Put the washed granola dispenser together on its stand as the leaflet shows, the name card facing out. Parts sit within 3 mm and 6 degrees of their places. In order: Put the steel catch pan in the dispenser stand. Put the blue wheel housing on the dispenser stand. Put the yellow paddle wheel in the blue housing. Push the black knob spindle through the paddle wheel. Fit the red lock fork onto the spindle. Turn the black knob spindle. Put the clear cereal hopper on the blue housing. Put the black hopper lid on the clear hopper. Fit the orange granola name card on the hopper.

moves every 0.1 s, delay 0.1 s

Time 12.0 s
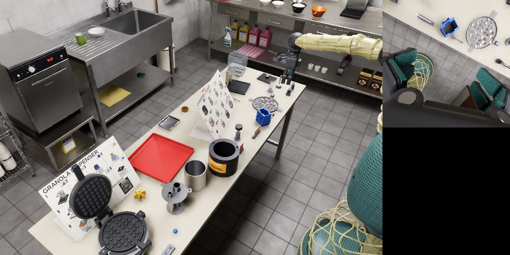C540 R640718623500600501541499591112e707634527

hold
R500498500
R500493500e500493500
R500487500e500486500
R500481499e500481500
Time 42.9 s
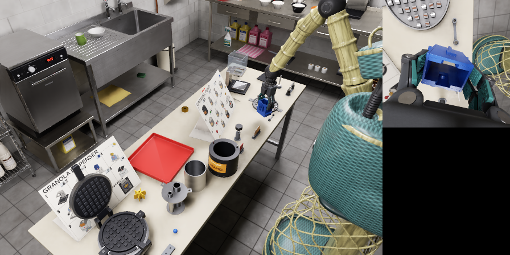C540 R619769636499600500555500416076e663606598

R502461543500473500500e546497520
R501466547501470499500e544504527
R500471547501470500500e539509530
R498475548501469500500e535514532
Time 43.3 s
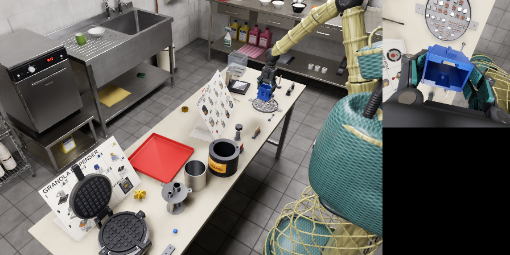C540 R620752653500600500583500445076e684604606

R497479548500469500500
R495483548500470500500
R493486548501470500500
R492488548501470501500
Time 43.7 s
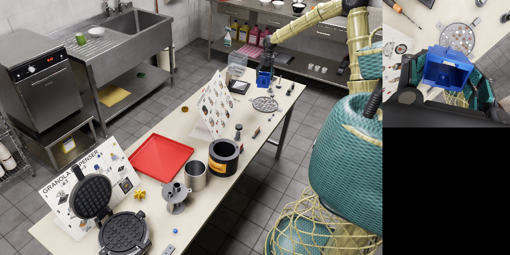C540 R619742674500600499599500488076e698612621

R489490547501470501500e511530534
R487492548501470500500e504533533
R484495549501470500500
R479497549500470501500
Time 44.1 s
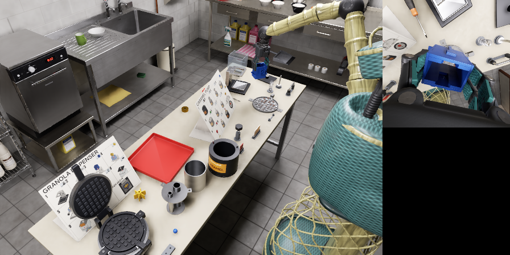C540 R614738695501600500594499534076e702625635

R475499549500470501500
R471502549501471501500
R466506548501472501500
R464510543501476501500e458542518
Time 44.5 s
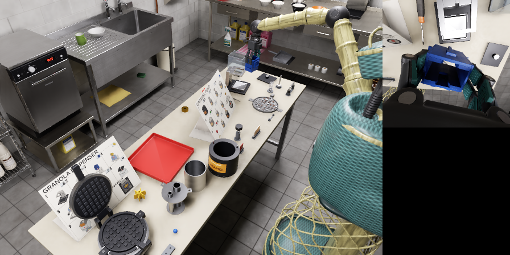C540 R606737715501600499573500568076e693641647

R464512536502481501500e458541514
R470513527502487501500
R477512517501492501500
R486509508501496501500
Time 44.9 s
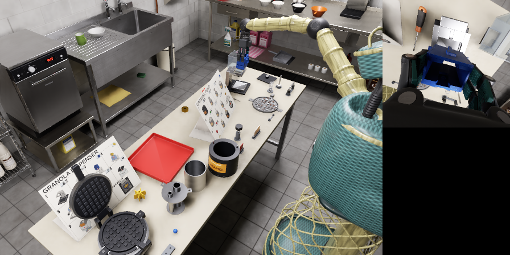C540 R591741733501600499547501588076e675659653

R493506502
R498503499
hold
hold
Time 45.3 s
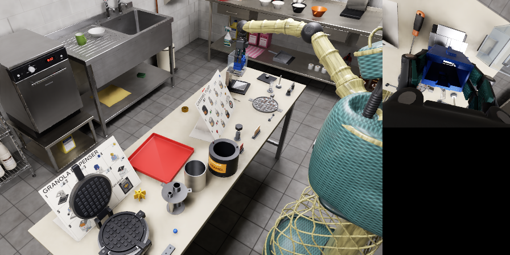C540 R587746737500600500542500591076e670664654

R499498499
hold
R501500498502500500500
R502502496503500501500
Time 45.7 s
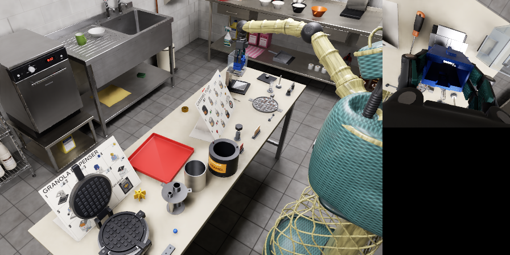C540 R586746736500600500542500591076e670664654

R502502495504500501500
R502502495504500501500
R502502496504500501500
R502503496503499501500
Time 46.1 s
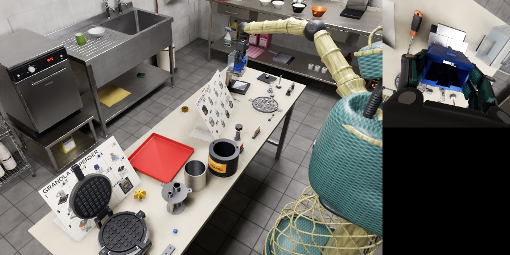C540 R587747735499600504542496590076e673660653

R502502495503499502500
R501502496503500501500
R501503497
R500503497
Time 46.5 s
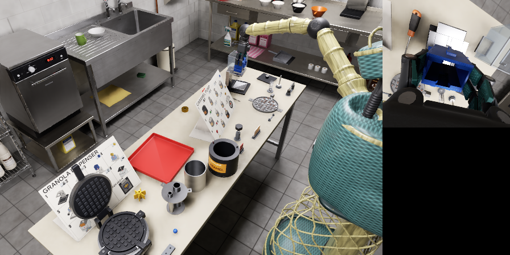C540 R588749734497599510542492590076e677657652

R500502497
R501501498499500500500
R500502499498500500500
R499503500497500499500
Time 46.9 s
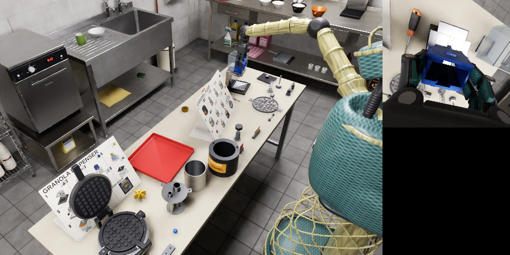C540 R588750733497599510542492590076e677657653

R499504501497500499500
R499505501498500499500
R499504502498500499500
R499503501497500499500
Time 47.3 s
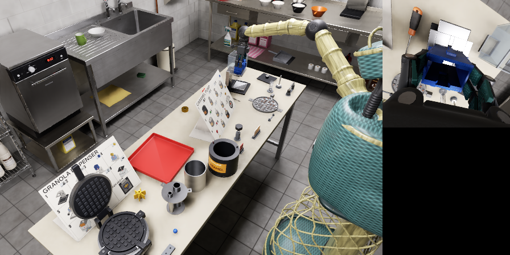C540 R588753734498600506542496591076e675660654

R499504501497500499500
R499504502498500499500
R500504501
R500505500
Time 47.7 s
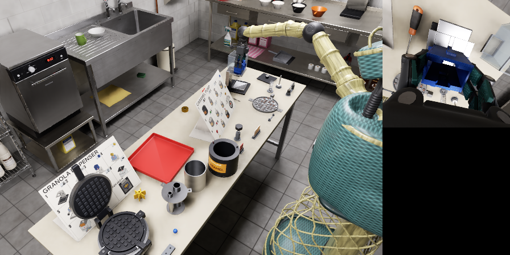C540 R588754735500600502542499591076e672664655

R500504500500500500500
R500503500
hold
R500500500
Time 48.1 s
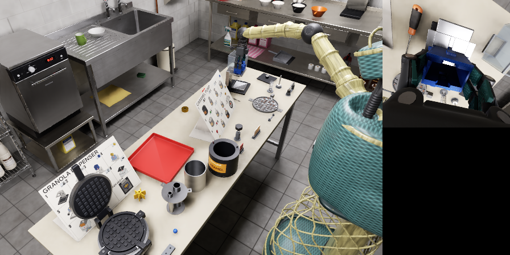C540 R588757735500600500542500591076e671666655

hold
hold
R500499500501500500516
hold
hold
